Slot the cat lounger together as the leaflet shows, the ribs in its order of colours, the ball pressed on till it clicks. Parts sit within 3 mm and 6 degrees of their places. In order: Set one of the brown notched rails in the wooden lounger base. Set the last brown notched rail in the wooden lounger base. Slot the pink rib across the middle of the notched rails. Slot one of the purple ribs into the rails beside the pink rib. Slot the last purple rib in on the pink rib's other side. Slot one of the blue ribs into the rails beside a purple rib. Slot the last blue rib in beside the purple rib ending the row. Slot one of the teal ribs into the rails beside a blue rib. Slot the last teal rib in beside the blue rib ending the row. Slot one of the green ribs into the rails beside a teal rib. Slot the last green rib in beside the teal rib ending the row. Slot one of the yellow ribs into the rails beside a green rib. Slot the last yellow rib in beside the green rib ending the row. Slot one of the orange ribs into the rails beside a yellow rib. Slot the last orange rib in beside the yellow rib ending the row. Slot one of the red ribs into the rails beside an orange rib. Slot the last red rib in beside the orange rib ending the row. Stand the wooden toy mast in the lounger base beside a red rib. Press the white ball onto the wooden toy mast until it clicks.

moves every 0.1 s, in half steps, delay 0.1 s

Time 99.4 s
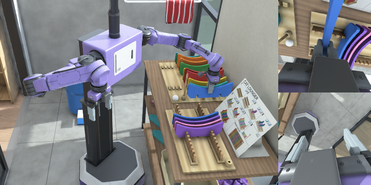C536 R464709497500600500441500419094e390689518 L616759612500600501512501401015e579711690

L462500376e507510396
L462500376e502504394
L460500375e495502390
L460500375e487498387
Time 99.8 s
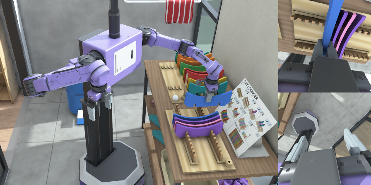C536 R464709497500600500441500419094e390689518 L609759590500600501512501401015e581712671

L462500376e479492386
L461508378e469494385
L463520383e460496388
L471556409e456514410
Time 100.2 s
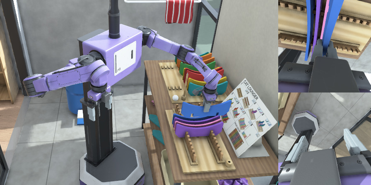C536 R464709497500600500441500419094e390689518 L601760567500600501512501401015e578711649

L482584438e459528436
L492594469e469534468
L497580490e480532484
L502550501498502499500
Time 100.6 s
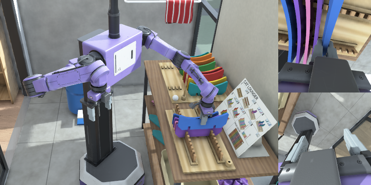C536 R464710497500600500441500419094e390689518 L598773556500600501512501401015e570715635

L501524503
hold
hold
hold
